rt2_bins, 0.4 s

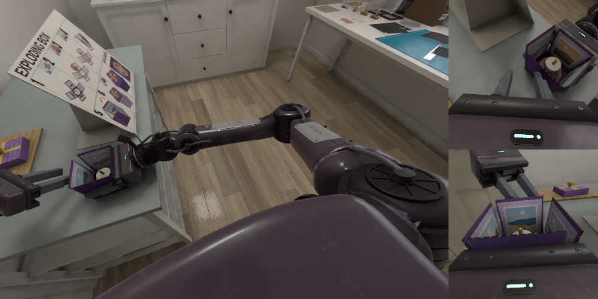R 462 195 39, 8 99 -14, 100 -8 0, 99. L 478 250 66, 48 -57 -67, -76 -65 0, 40. Base. Camera 119 -31 456, 51 -27 -82, -46 -89 0

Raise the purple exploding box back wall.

0 128 128 128 128 129 128 29 128 128 128 128 128 128 162 128 128 128
